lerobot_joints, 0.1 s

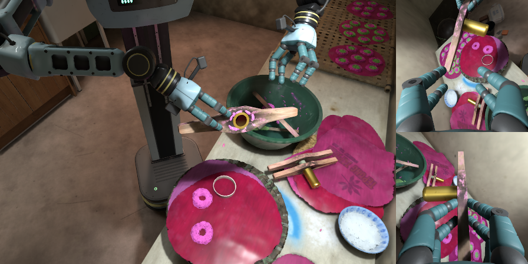R joints 80 29 -93 106 -129 34 -98, 506 101 471, 42 70 -57, 83 -4 56, 10, tips 18 -12 130, 19 14 130, -19 15 130, -19 -12 130. L joints -9 144 -30 129 59 25 91, 443 310 492, 57 -46 -68, -82 -25 -51, 54, tips 19 35 131, 19 -35 131, -19 -35 131, -19 35 131. Torso joints 931. Camera 879 -62 917, -60 18 -78, 29 96 -1
{"right_j1.pos": 79.8, "right_j2.pos": 29.1, "right_j3.pos": -93.3, "right_j4.pos": 106.3, "right_j5.pos": -129.4, "right_j6.pos": 34.3, "right_j7.pos": -97.9, "right_grip.pos": 9, "right_thumb_x.pos": 18.5, "right_thumb_y.pos": -12.3, "right_thumb_z.pos": 130.1, "right_index_x.pos": 18.6, "right_index_y.pos": 14.1, "right_index_z.pos": 130.0, "right_middle_x.pos": -18.6, "right_middle_y.pos": 15.0, "right_middle_z.pos": 130.5, "right_ring_x.pos": -18.6, "right_ring_y.pos": -11.6, "right_ring_z.pos": 130.5, "left_j1.pos": -9.1, "left_j2.pos": 144.4, "left_j3.pos": -29.7, "left_j4.pos": 129.0, "left_j5.pos": 58.9, "left_j6.pos": 25.2, "left_j7.pos": 91.0, "left_grip.pos": 48, "left_thumb_x.pos": 18.8, "left_thumb_y.pos": 35.1, "left_thumb_z.pos": 131.0, "left_index_x.pos": 18.6, "left_index_y.pos": -35.1, "left_index_z.pos": 130.8, "left_middle_x.pos": -18.6, "left_middle_y.pos": -35.2, "left_middle_z.pos": 130.7, "left_ring_x.pos": -18.6, "left_ring_y.pos": 34.6, "left_ring_z.pos": 130.7, "t1.pos": 930.7}

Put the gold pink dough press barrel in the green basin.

{"right_j1.pos": 79.6, "right_j2.pos": 29.1, "right_j3.pos": -93.2, "right_j4.pos": 106.5, "right_j5.pos": -129.8, "right_j6.pos": 34.3, "right_j7.pos": -97.6, "right_grip.pos": 0, "right_thumb_x.pos": 18.5, "right_thumb_y.pos": 23.2, "right_thumb_z.pos": 106.8, "right_index_x.pos": 18.6, "right_index_y.pos": -34.7, "right_index_z.pos": 71.2, "right_middle_x.pos": -18.6, "right_middle_y.pos": -34.6, "right_middle_z.pos": 78.8, "right_ring_x.pos": -18.6, "right_ring_y.pos": 35.7, "right_ring_z.pos": 87.3, "left_j1.pos": -10.7, "left_j2.pos": 148.1, "left_j3.pos": -22.6, "left_j4.pos": 123.9, "left_j5.pos": 45.1, "left_j6.pos": 33.1, "left_j7.pos": 103.7, "left_grip.pos": 49, "left_thumb_x.pos": 18.8, "left_thumb_y.pos": 35.1, "left_thumb_z.pos": 131.0, "left_index_x.pos": 18.6, "left_index_y.pos": -35.4, "left_index_z.pos": 130.8, "left_middle_x.pos": -18.6, "left_middle_y.pos": -35.9, "left_middle_z.pos": 130.9, "left_ring_x.pos": -18.6, "left_ring_y.pos": 35.1, "left_ring_z.pos": 130.5, "t1.pos": 931.3}
